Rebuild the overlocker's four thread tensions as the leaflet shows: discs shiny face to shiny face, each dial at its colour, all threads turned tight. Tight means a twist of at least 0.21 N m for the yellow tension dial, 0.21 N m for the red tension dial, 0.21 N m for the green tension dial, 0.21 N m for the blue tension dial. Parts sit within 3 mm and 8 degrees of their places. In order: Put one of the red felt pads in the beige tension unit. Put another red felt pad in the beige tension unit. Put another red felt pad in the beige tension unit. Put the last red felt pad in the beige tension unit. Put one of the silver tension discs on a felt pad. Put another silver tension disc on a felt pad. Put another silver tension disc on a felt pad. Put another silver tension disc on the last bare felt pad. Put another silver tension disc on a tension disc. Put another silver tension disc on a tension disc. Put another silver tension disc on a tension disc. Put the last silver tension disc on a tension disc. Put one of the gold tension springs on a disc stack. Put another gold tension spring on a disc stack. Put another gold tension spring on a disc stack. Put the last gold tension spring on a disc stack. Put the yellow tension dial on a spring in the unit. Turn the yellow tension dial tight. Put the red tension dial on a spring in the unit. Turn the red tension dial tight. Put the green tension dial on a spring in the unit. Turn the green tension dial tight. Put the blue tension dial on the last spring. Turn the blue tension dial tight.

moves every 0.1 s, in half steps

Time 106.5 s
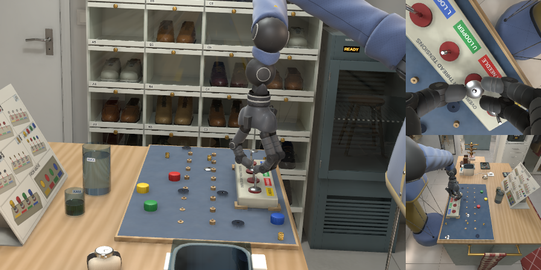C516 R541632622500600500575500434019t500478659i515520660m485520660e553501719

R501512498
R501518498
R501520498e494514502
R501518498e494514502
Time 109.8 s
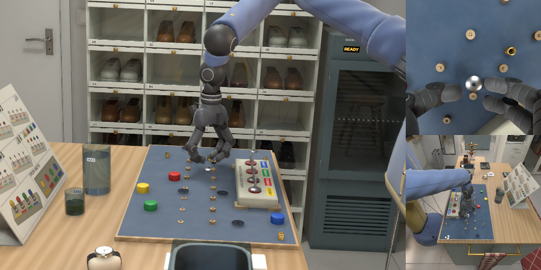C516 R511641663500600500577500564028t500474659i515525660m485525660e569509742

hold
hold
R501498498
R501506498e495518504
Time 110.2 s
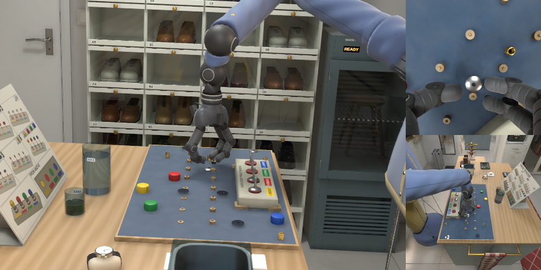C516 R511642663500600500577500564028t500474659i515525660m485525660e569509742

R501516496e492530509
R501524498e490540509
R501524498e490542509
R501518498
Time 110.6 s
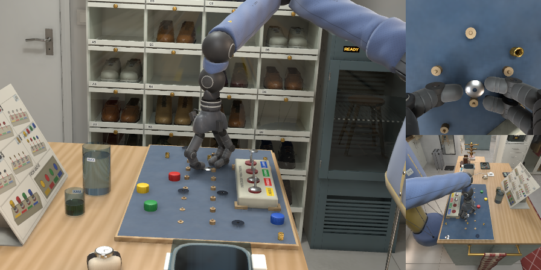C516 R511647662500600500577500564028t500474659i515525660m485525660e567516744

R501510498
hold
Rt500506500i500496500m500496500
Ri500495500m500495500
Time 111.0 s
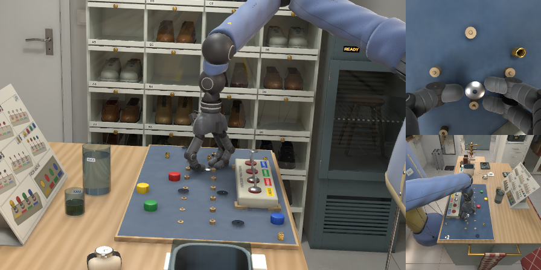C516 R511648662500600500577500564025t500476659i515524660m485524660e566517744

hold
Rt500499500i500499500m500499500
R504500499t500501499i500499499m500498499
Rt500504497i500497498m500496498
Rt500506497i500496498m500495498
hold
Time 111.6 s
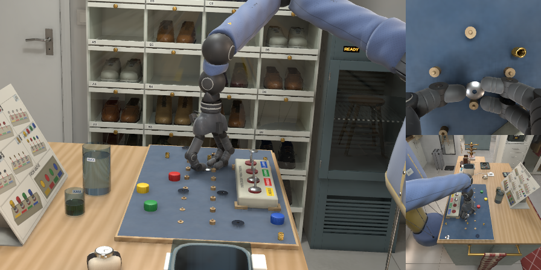C516 R511648662500600500577500564019t500479658i515519659m485521659e566517744

Ri500496499
hold
Rm500494498
Rt500506497
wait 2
R501490498t500506498i500497499m500495499
R503480497t500505498m500496499
R507472494500510500500t500504498
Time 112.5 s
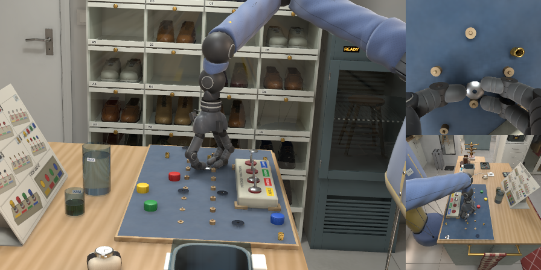C516 R511646662500600500577500564019t500479658i515519659m485521660e567517744

R513470488502520499500i500497499
R520468482502528499500
R524468476500536500500t500503499
R526472475500540500500i500496499
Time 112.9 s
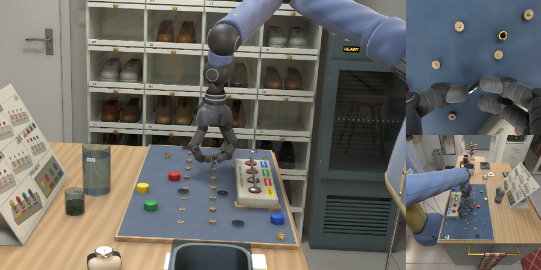C516 R514640659500600500588500547013t500482657i515517659m485517659e568514744

R525476478500540500500t500502500m500499500e503490497
R525478478500540500500t500501502i500498501m500498501
R524478476500540500500t500503501i500497501m500497501
R522478477500540500500t500503501i500497501m500496501
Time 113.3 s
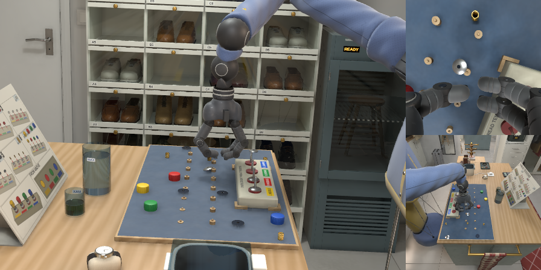C516 R519635655499600500598501518009t500484658i515515659m485516660e568512743

R525480478500540500500t500504501i500496501m500496501
R520484483500532500500t500503500i500496500m500495500
Rt500504500i500495500m500495500
Rt500504500i500495500m500495500
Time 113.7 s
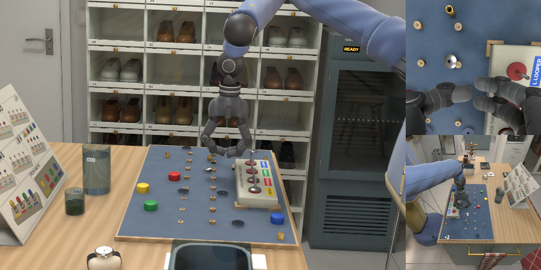C516 R523632652499600500600501496000t500488658i515510660m485511660e568511743

R501498498500500500500t500498500i500503500m500502500
R500496500500508500500t500488500i500513500m500512500
R498492501500522500500t500484501i500516500m500516500
R493496504500540500500t500487501i500513500
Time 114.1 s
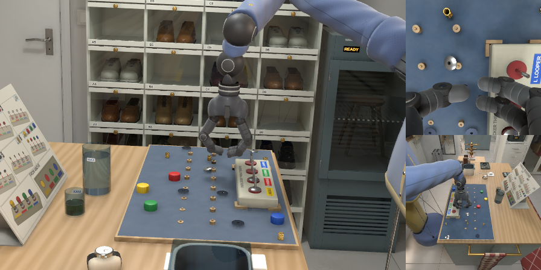C516 R522632652499600500599501488015t500480659i515518660m485518660e568511743

R488502508500560500500
R484508509500574500500t500498500e499512504
R484510509502582499500t500499499
R488508508502584499500
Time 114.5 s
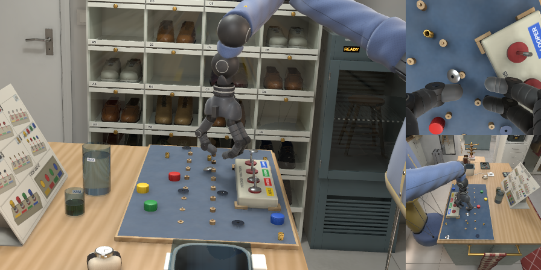C516 R519634654500600500580500440029t500473659i515525660m485525660e568514743

R490510507501584502500
R488510508501586502500e501520510
R488510508500586500500e500516506
R488510508500584500500e500518508
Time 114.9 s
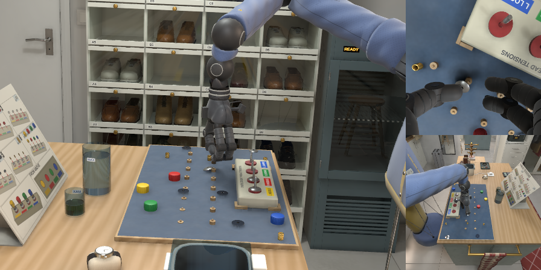C516 R516637657500600500528500404029t500473658i515525660m485525660e567517745

R488512508500584500500e500512506
R488512508501580502500e501490498
R488512508501570502500e501492498
R490510507500550500500
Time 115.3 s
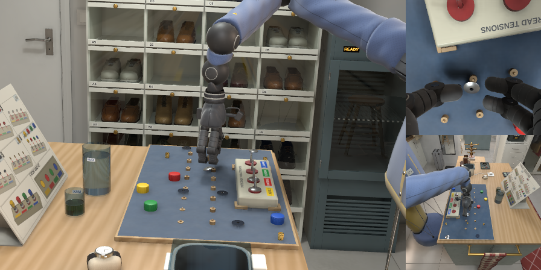C516 R513640659500600500470500405029t500473658i515525660m485525660e567517744

R490510509500528500500
R493506506
R498500501501502502500
hold
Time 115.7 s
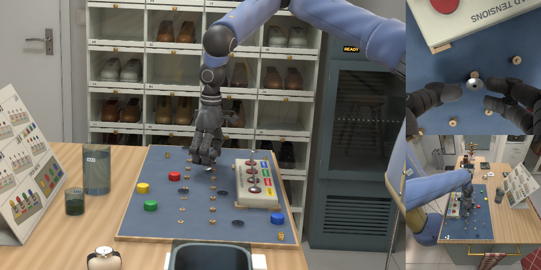C516 R511642660500600500458500409029t500473658i515525660m485525660e567519745

R503496497500500500500
hold
hold
R501504498
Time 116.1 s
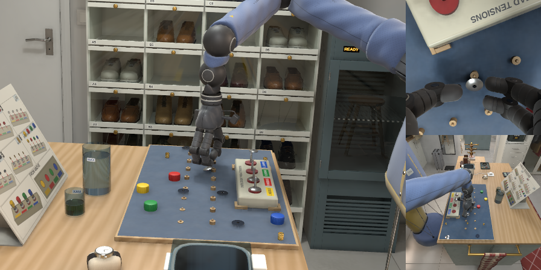C516 R511642660500600500458500409029t500473658i515525660m485525660e567519745

R501514498
R503522497
R503524497
R503520497
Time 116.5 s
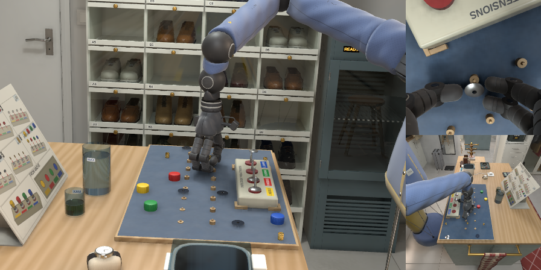C516 R511647660500600500458500409029t500473658i515525660m485525660e565521745

R501512498
R501504498
R502502499
hold
Rt500505501i500496501m500496501
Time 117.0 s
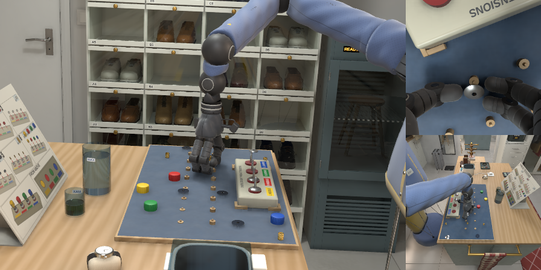C516 R511648660500600500458500409029t500473658i515525660m485525659e565523745

hold
Rt500505500
Rt500504500i500495500m500496500
Rt500500499i500499499m500499499
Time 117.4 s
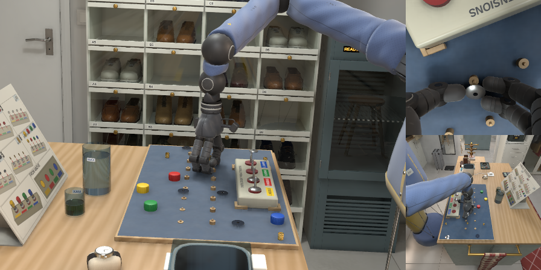C516 R511648660500600500458500409021t500478659i515522660m485522660e565522745

Rt500502498i500497498m500497498
Rt500505497i500495498m500494498
hold
hold
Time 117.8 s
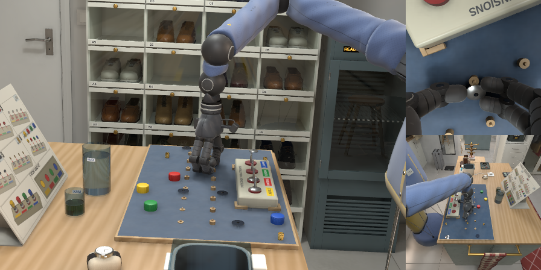C516 R511648660500600500458500409016t500480657i515519659m485520659e565523745

Ri500496499m500495499
Rt500504499m500494499
hold
Ri500496499
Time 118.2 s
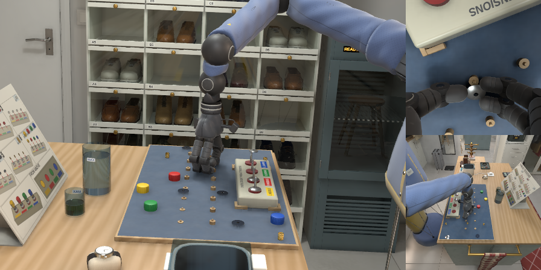C516 R511648660500600500458500409016t500481657i515518659m485519659e565523745

Rm500494498
Rt500505499
R504498499t500504499
R504490499t500503499i500497499m500495498e501494498
R507478496500502500500m500495498e506486498
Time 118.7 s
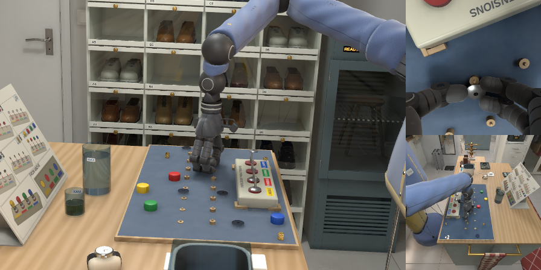C516 R511647660500600500458500409015t500481658i515518659m485519660e565522745

R515460489500504500500
R531448478500508500500t500501500i500499500m500497500
R550442466502512499500
R564438458502516499500
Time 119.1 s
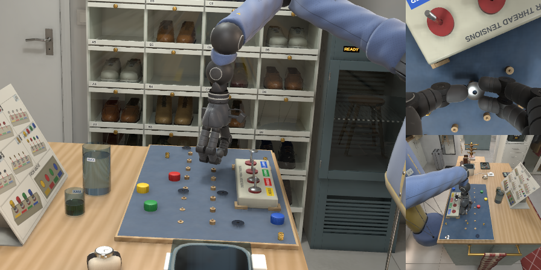C516 R517638656500600500453500412013t500481658i515516659m485518660e567516745

R573442451500518500500e511466495
R575448452499518498500e510466493
R570458456501516498500e503472489
R561468461501512498500e499482490
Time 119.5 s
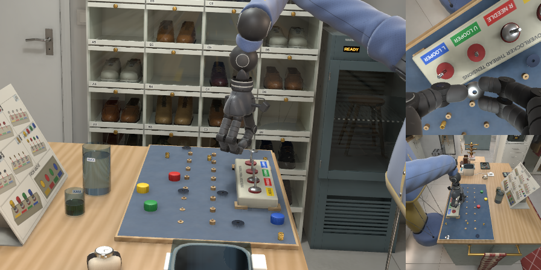C516 R533627646499600500442500419013t500481658i515516659m485518660e569508742

R543484470e496494495
R526496482
R512498490
hold
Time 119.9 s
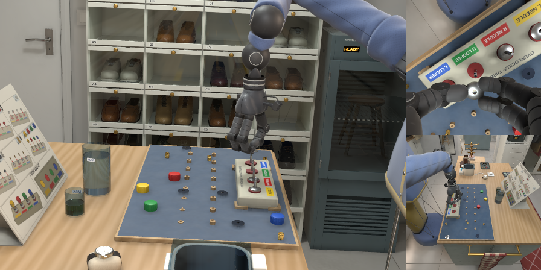C516 R539625642500600501440501420013t500481658i515516659m485518660e568507740

R501498498
hold
R503500497
R510502491
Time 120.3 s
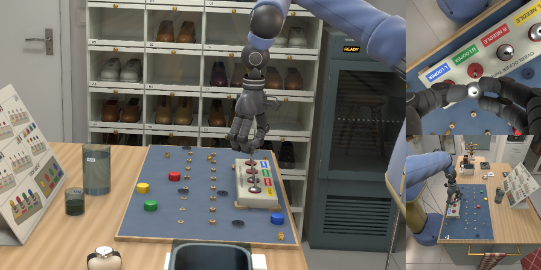C516 R539625642500600500440501420013t500481658i515516659m485518660e567507740

R515506487
R517510487
R514514490
R508514493
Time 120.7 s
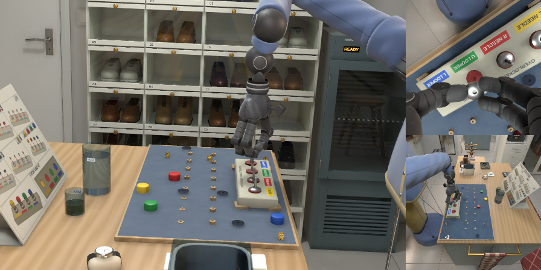C516 R542628640500600501440501420013t500481658i515516659m485518660e565508738

R505510496e500508506
R503506497e502504508
R501504498e502506508
R501504498e502508508
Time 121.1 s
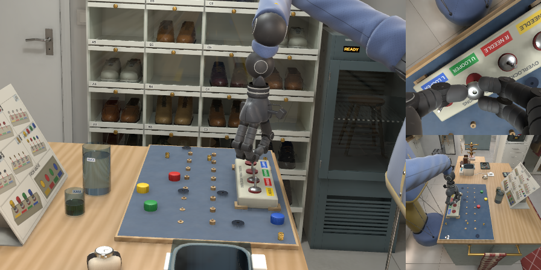C516 R542630640500600500440501420013t500481658i515516659m485518660e564509738

R501504498
R501502498
R501502498
hold
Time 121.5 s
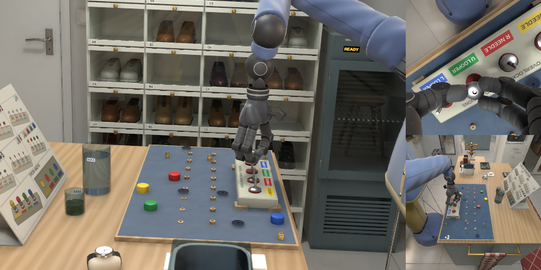C516 R542631640501600500440501420013t500481658i515516659m485518660e564510738

hold
R503502497
R503508497
R501514498
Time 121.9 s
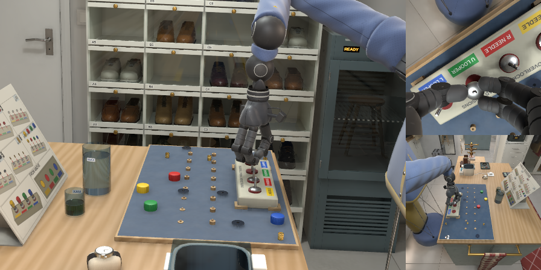C516 R542633640500600500440501420013t500481658i515516659m485518660e563510738

R501516498
R501518498
R503518497
R503514497
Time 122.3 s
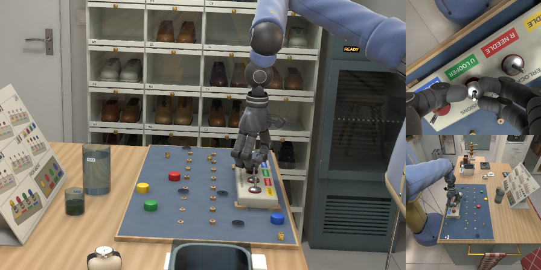C516 R542637640501600500440501420013t500481658i515516659m485517660e561513737

R504510499m500499500
R504506499t500499500i500502500m500501500
R501502498t500495500i500506500m500505500
Rt500493501i500509501m500507501
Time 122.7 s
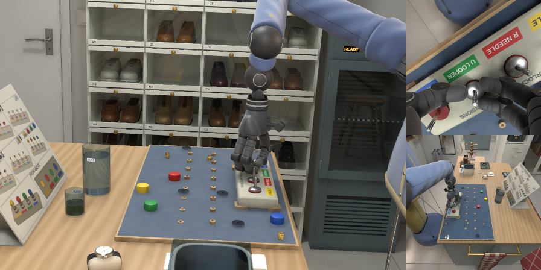C516 R542639640501600500440501420016t500480658i515518659m485518660e561515738

Rt500494501m500507501
Rt500496500m500506500
Ri500502500m500505500
R501496498m500503500
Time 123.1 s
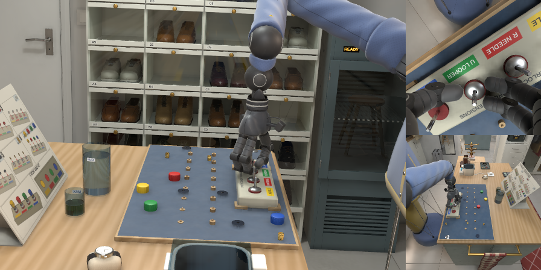C516 R542639640500600500440501420029t500474658i515525660m485526660e561515737

R501482498m500500501
R502466501m500499500e521478513
R504446513
R507438531m500499500
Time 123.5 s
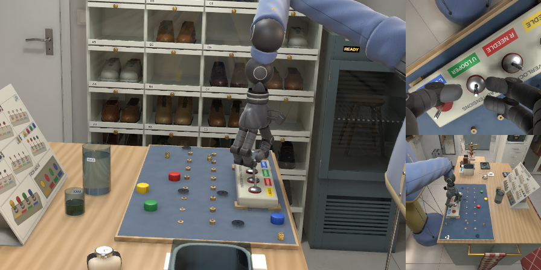C516 R542632641500600500440500420030t500473658i515525660m485526660e565510739

R509454564500502500500m500499500
R511478591e592514583
R510496603500502500500e603502578
R510506603500502500500e601508570
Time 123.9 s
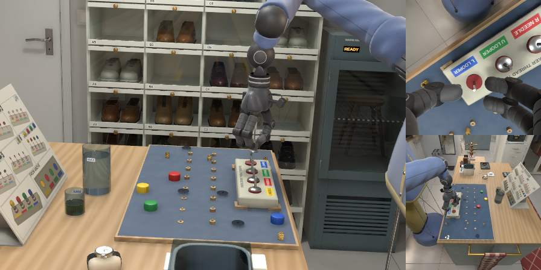C516 R544627659500600499439500421030t500473658i515525660m485525660e584510754

R511510599502504499500e592534570
R512514601e589552567
R510518602e590556565
R510520602502504501500e591560558
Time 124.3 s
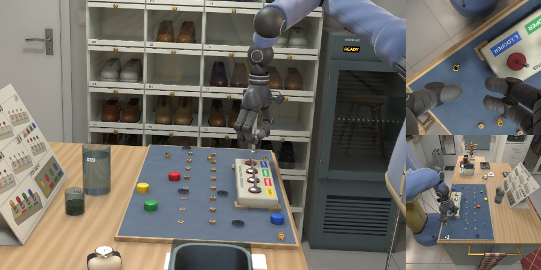C516 R546630682500600499438499422029t500473658i515525660m485525660e604519769

R512524601e586562549
R510528597e582564544
R510530587502502499500e571558533
R508532575
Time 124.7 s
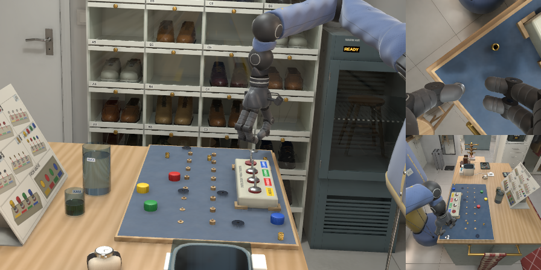C516 R548637703500600499436499423029t500473658i515525660m485525660e622532778

R504526549
R504520526
R502510508
hold
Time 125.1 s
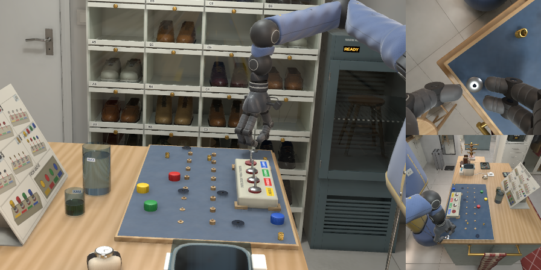C516 R549642711500600499436500423029t500473658i515525660m485525660e627537780

R501496498
hold
hold
hold
R499508498
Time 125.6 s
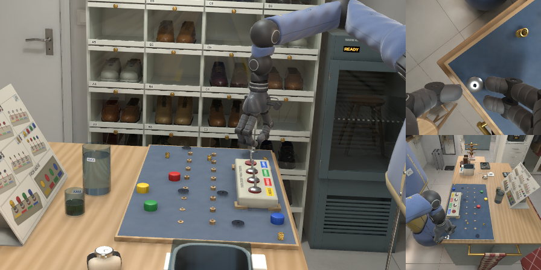C516 R549641711500600500436500423029t500473658i515525660m485525660e627537780

R499518498
R499522498
R501522498
R501516498
